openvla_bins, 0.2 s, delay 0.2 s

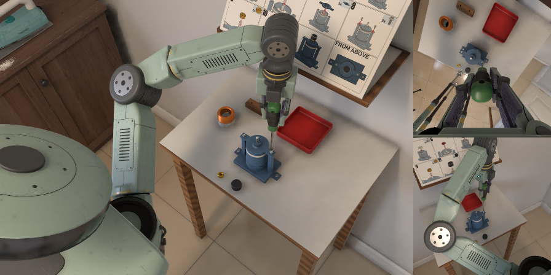R 164 -59 989, 9 55 83, 97 16 -21, 31. Base. Camera 1064, -10 -58 -81

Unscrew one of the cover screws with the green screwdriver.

128 128 128 135 174 192 2 128 128 128
